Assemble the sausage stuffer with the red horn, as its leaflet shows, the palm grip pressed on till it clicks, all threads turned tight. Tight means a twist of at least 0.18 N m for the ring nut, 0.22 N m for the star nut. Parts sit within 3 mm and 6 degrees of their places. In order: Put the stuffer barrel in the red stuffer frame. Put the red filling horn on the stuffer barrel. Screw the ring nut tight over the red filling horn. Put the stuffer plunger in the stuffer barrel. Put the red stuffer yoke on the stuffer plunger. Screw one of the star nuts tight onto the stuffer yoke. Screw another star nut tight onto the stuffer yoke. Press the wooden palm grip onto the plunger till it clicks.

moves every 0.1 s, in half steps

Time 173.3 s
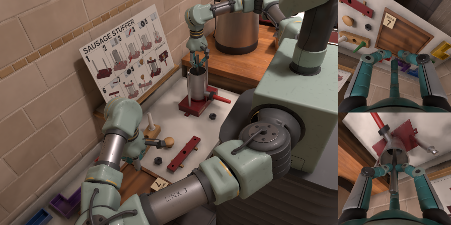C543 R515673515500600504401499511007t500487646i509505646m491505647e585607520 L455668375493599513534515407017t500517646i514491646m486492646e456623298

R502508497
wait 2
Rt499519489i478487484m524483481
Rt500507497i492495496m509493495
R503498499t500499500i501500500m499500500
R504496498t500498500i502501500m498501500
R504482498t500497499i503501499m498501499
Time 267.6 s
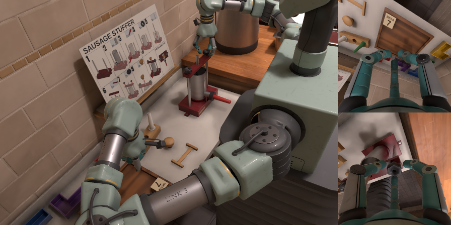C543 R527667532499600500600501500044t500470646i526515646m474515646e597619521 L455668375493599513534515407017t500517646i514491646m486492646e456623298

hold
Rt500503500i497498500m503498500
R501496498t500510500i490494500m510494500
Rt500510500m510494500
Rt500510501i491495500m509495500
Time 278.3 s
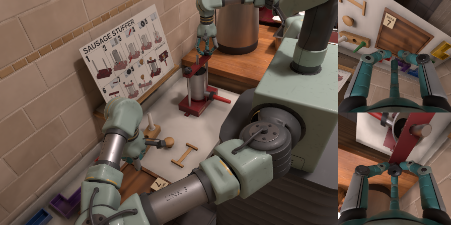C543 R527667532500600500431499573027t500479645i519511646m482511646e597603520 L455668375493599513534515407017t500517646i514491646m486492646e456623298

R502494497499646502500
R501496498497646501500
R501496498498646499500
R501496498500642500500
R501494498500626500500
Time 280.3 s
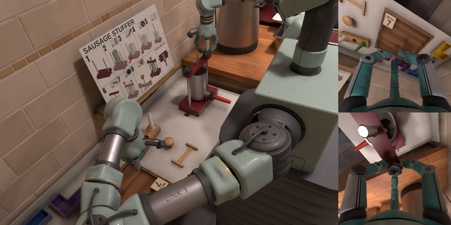C543 R527667532499600500493500600042t500471646i525514646m474515646e597600519 L455668375493599513534515407017t500517646i514491646m486492646e456623298

R502498497500356500500
R501498498500354500500
R501498498502354501500
R501496498502356501500
R502496497502356501500
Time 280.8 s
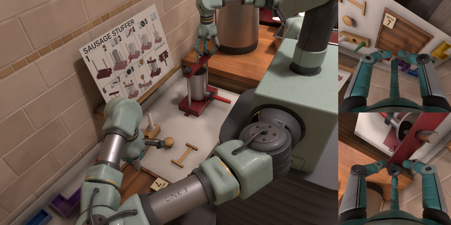C543 R527667533499600500409499542044t500470647i526514646m474515646e598605520 L455668375493599513534515407017t500517646i514491646m486492646e456623298

R502498497503356499500e492512502
R502498497503354499500
R501498498501354498500
R501496498500354500500
R501498498500356500500
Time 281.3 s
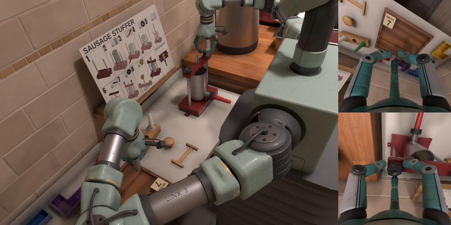C543 R527667532500600500414500449044t500470647i526514646m474515646e598608520 L455668375493599513534515407017t500517646i514491646m486492646e456623298

R502496497502356501500
R502496497502356501500
R502496497503354499500
R501498498503354499500
R501498498502356501500
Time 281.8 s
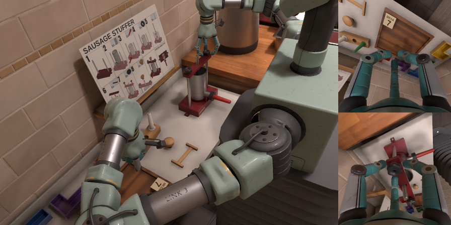C543 R527667532499600500515500401044t500470647i526514646m474515646e597613521 L455668375493599513534515407017t500517646i514491646m486492646e456623298

R501498498500356500500
R502498497500356500500
R502498497502354501500e490516501
R501496498502358501500
R503496499502376501500
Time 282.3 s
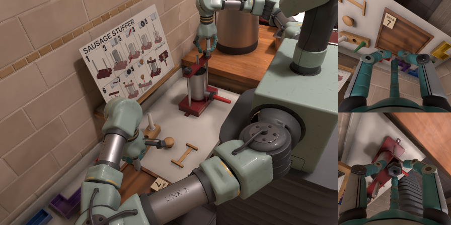C543 R527667532499600500593501464044t500470647i526514646m474515646e597617521 L455668375493599513534515407017t500517646i514491646m486492646e456623298

R502496497503400499500
R502498497502438501500
R501498498500468500500
R501496498500490500500
hold
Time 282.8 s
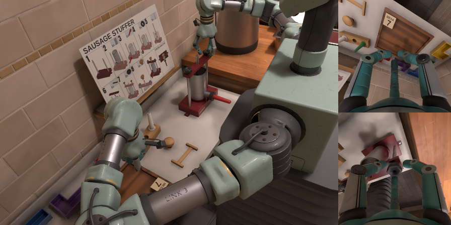C543 R527667532499600500600501500044t500470647i526514646m474515646e597619521 L455668375493599513534515407017t500517646i514491646m486492646e456623298

hold
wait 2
Rt500508500i493497500m507496500
Rt500512500i490495500m510494500
R501498498t500512500i490495500m510494500
Rt500502499i498499499m502499499
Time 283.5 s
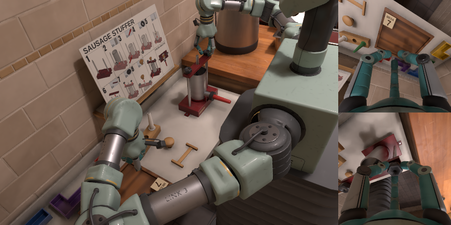C543 R527667532499600500600501500030t500478648i520512647m480512648e597619521 L455668375493599513534515407017t500517646i514491646m486492646e456623298

Rt500508495i490493494m510494494
Rt500516490i480488487m520488487
Rt500520489i476486485m524486485
Rm523487486
R503496499500510500500i478486486
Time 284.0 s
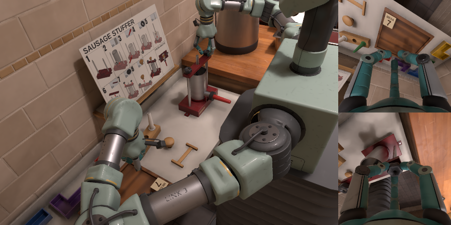C543 R527667532499600500600501500027t500479646i519511645m481511645e597619521 L455668375493599513534515407017t500517646i514491646m486492646e456623298

R503496499500526500500
R503494499500554500500
R503494499500582500500
R503496499500610500500
R504496498500628500500
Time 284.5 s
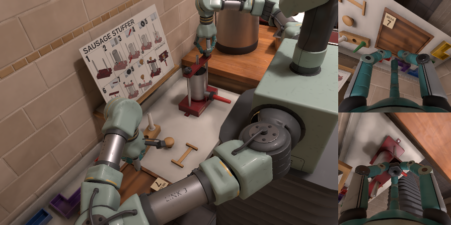C543 R527667532500600500587500450027t500479646i519511645m481511645e597617521 L455668375493599513534515407017t500517646i514491646m486492646e456623298

R504496498500640500500
R504496498499646502500
R504496498499648502500
R504496498499648502500
R502496497498646499500
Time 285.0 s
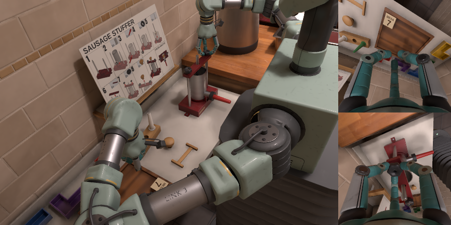C543 R527668533499600500498500400027t500479646i519511645m481511645e598613521 L455668375493599513534515407017t500517646i514491646m486492646e456623298

R502496497498646499500
R502496497498648499500e491474499
R502494497500648500500
R502494497500648500500
R502496497499646502500
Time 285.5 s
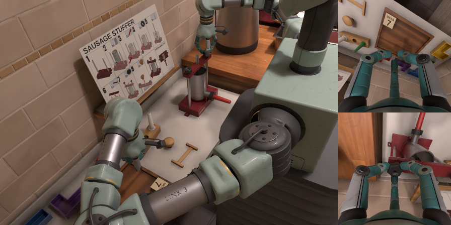C543 R527668533500600500411500455027t500479645i519511645m482511645e598609520 L455668375493599513534515407017t500517646i514491646m486492646e456623298

R502496497499648502500
R502496497499648502500
R501494496500648500500
R501494496500646500500
R499496497498646499500e488474497
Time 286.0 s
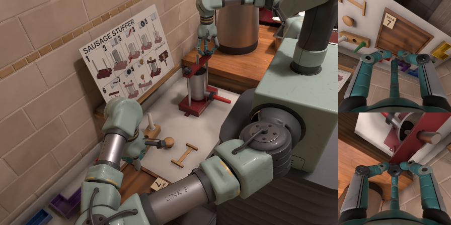C543 R528668533500600500419500558027t500479645i519511645m482511645e598605520 L455668375493599513534515407017t500517646i514491646m486492646e456623298

R499496497499648502500
R501494498499648502500t500512495i484490491m516491492
R501494498500648500500t500513494m516491491
R499496497500640500500t500515493i480489489m517489490
R499496497500626500500t500518491i475489486m518486488
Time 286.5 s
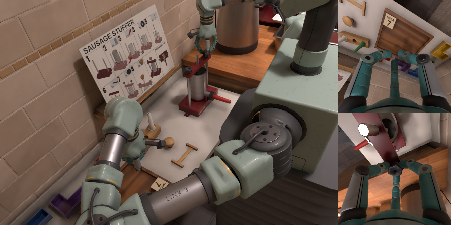C543 R527668532500600500511500599027t500478645i521506645m485515645e597600519 L455668375493599513534515407017t500517646i514491646m486492646e456623298

R499496497500602500500t500519491i473491486m517483488
R501494498500578500500i474496487m516480487
R504494498500554500500i473499487m514476487
R503494499502536501500i472501487m513474487
R503494499502522501500
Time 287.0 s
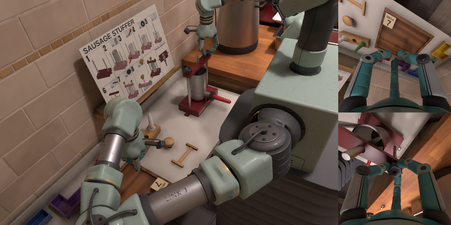C543 R527668532500600500554500584026t500480645i521503644m487517645e596598519 L455668375493599513534515407017t500517646i514491646m486492646e456623298

Ri471503487m512472487
hold
Ri470505487m511470486
hold
Rt501518491i470506486m511469485
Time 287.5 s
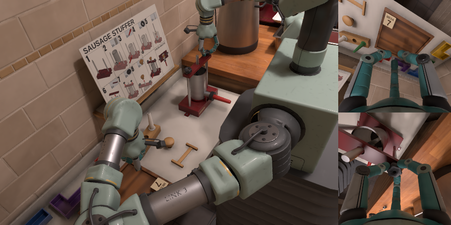C543 R527668533500600500557500582026t500479645i520503644m486516645e596597519 L455668375493599513534515407017t500517646i514491646m486492646e456623298

R504494498500500500500t500509496i485499494m509486493
R504492498500496500500t500501500i500499500m501500500
Rt500499500i502500500m500501500
R502492497500498500500t500498500i502502500m498501500
R502484497500498500500t500497500i502503500m497501500
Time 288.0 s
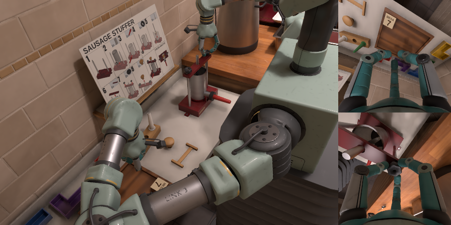C543 R527667532500600500556500583032t500476646i524504645m484518645e597597519 L455668375493599513534515407017t500517646i514491646m486492646e456623298

R502470497500494500500t500496499i503506500m494501500
R501448498500484500500t500495500i504507501m493499501
R501428498500468500500i501508501m493498501
R501418498500456500500i500506501m495498501
R502420497500454500500t500499501
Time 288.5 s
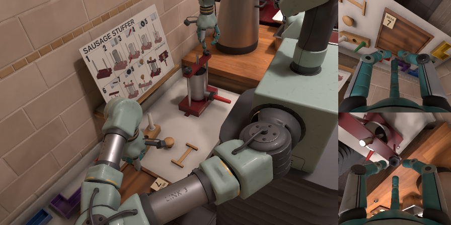C543 R527655533499600500539500592042t500471646i526513646m476516646e597594518 L455668375493599513534515407017t500517646i514491646m486492646e456623298

R502434497500462500500m498499501e493472493
R502450497500472500500i500501500
R501466498500480500500
R501480498
R501488498500494500500
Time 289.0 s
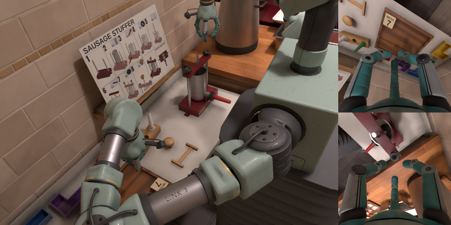C543 R527647532499600500522501598043t500470647i526514646m474515647e597590517 L455668375493599513534515407017t500517646i514491646m486492646e456623298

hold
hold
hold
R497500479503494499500t500496500i504502501m496502500
R491504460505486496500t500489500i509506501m491505500
R483508428506472492500
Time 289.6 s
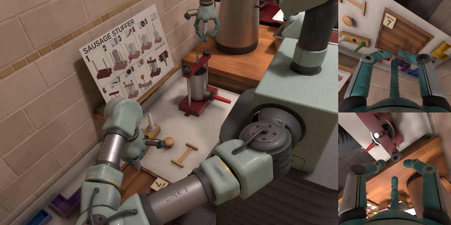C543 R527647530500600501518499598051t500466647i529516647m471517647e597589517 L455668375493599513534515407017t500517646i514491646m486492646e456623298

R475514404505462489500i506504500
R467520384505452489500
R463524376503446488500
R459530374502442489500
R458534376499440490500
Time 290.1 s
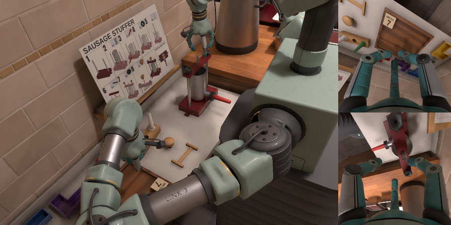C543 R520651508507600506483495598064t500460647i535520647m465520647e585586515 L455668375493599513534515407017t500517646i514491646m486492646e456623298

R456540379496438492500
R455544381496436492500
R452550386494436494500
R449556389493434496500
R448562395492434497500
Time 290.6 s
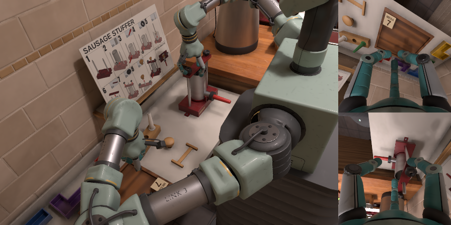C543 R509662483510599508440500580065t500460647i535520647m465520647e564588511 L455668375493599513534515407017t500517646i514491646m486492646e456623298

R447568399491432499500
R445572406491432499500e405578470
R445578410490432501500e411588467
R444584414492434502500
R443588421491434503500
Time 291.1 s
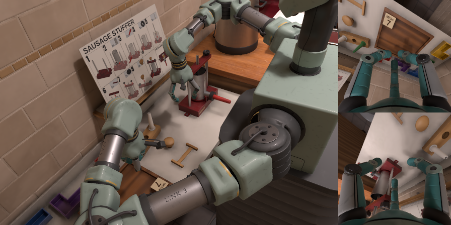C543 R496678462508599506409505541065t500460647i535520647m465520647e543603504 L455668375493599513534515407017t500517646i514491646m486492646e456623298

R442590425491434503500
R442592432491434506500
R443596438491438506500
R446594444493440507500
R454584454493450507500
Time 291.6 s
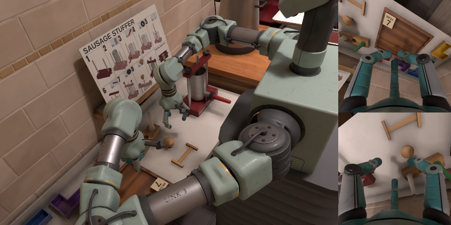C543 R483698448504600502400504494065t500460647i535520647m465520647e531624494 L454668375493599513534515407017t500517646i514491646m486492646e456623298

R463568466496458507500
R473550475497470505500
R482534483498478503500
R491520492498488503500
R497510498501494503500
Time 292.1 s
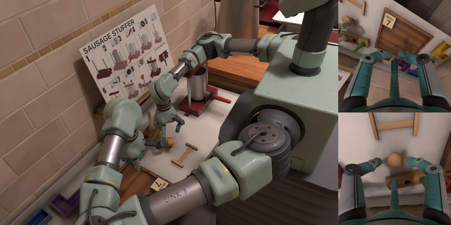C543 R476710442501600500404501471065t500460647i535520647m465520647e527635488 L454668375493599513534515407017t500517646i514491646m486492646e456623298

R500502500501498503500
hold
R503498499
hold
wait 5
R503514502
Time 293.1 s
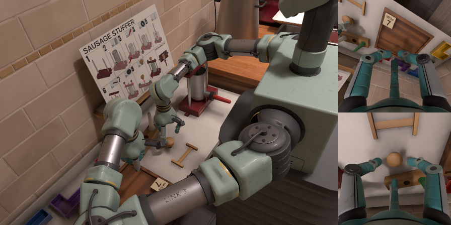C543 R476711442500600500404500470065t500460647i535520647m465520647e527636488 L455668375493599513534515407017t500517646i514491646m486492646e456623298

R503530502
R504548501
R504550501
R504544501
R504534501
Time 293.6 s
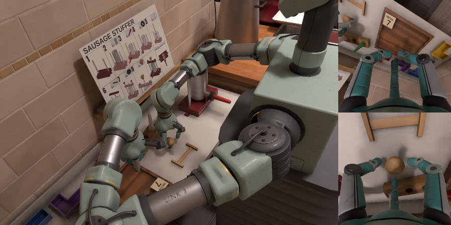C543 R476720442500600500404500471065t500460647i535520647m465520647e528642486 L454668375493599513534515407017t500517646i514491646m486492646e456623298

R504520501
R503510502
R502502501
hold
R503498499
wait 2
Rt500509500i492495500m508495500
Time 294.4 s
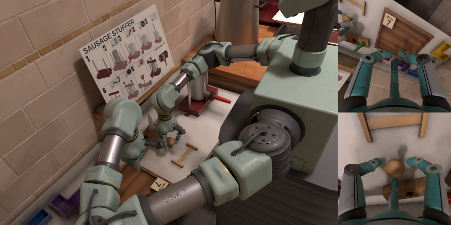C543 R476723442500600500404500470065t500460647i535520647m465520647e528644485 L454668375493599513534515407017t500517646i514491646m486492646e456623298

Rt500512500i489494500m511493500
Rt500512500i489494500m511493500
Rt500503499i498499499m502499499
Rt500509496i487492494m513493494
Rt500522490i472484484m528484484
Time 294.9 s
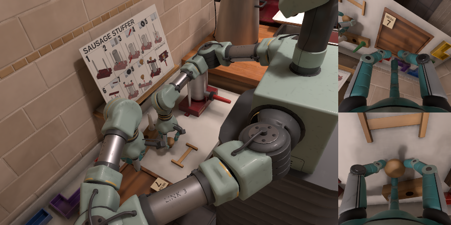C543 R476723442500600500404500470045t500470646i527516647m474515647e528644486 L455668375493599513534515407017t500517646i514491646m486492646e456623298

Rt500532483i461478473m539478473
Rt500531484i462478474
R504490501m537479475
R504478501
R502466501
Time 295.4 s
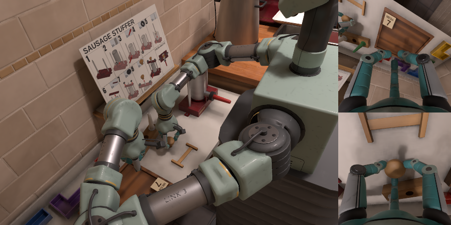C543 R476722442500600500404500471042t500472645i526515646m475514646e528644486 L454668375493599513534515407017t500517646i514491646m486492646e456623298

R502460501
R502460501
R503468499
R503476499
R503484499
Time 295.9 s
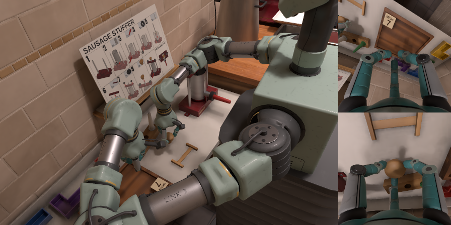C543 R476715442500600500404500471042t500472645i526515646m475514646e528639487 L455668375493599513534515407017t500517646i514491646m486492646e456623298

hold
hold
hold
R508484513498498499500
R514468529497496498500e518490524
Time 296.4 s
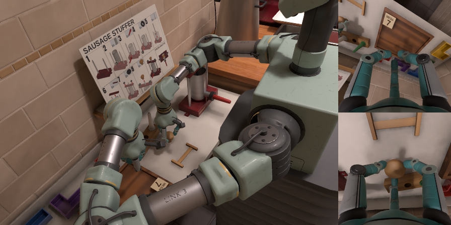C543 R476713443500600500405500470042t500472645i526515646m475514646e528638488 L454668375493599513534515407017t500517646i514491646m486492646e456623298

R525442553495494497500
R534422568496492495500
R539406582496490495500
R541396583496488492500
R541392583496490492500
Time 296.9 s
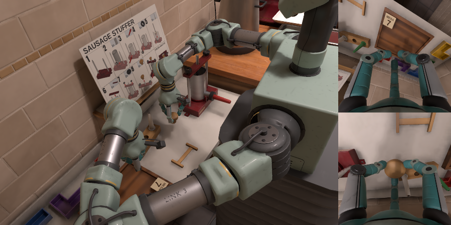C543 R483696458504600497407502464042t500472645i526515646m475514646e537628499 L455668375493599513534515407017t500517646i514491646m486492646e456623298

R541388578496490492500
R542386577496490492500
R544386575496490492500
R545386573497492493500
R547386573
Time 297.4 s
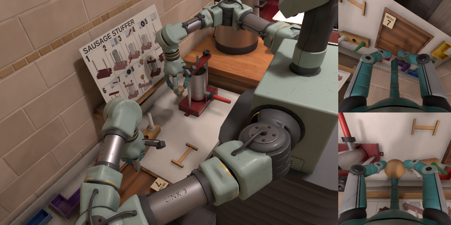C543 R492672474509599494410505457042t500472645i526515646m475514646e549611508 L455668375493599513534515407017t500517646i514491646m486492646e456623298

R552390576
R557400584502502501500
R561416596502506504500
R562432604506510506500
R562448612506512506500e586492526
